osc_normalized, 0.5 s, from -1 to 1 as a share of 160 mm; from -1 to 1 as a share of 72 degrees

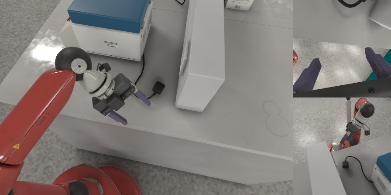R 115 -332 941, -46 -41 -79, -3 -88 47, 84. Camera -85 -228 1436, 39 -29 -87, -55 -83 2

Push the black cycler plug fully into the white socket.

[0.127, -0.294, 0.055, -0.041, -0.340, -0.269, -0.33]
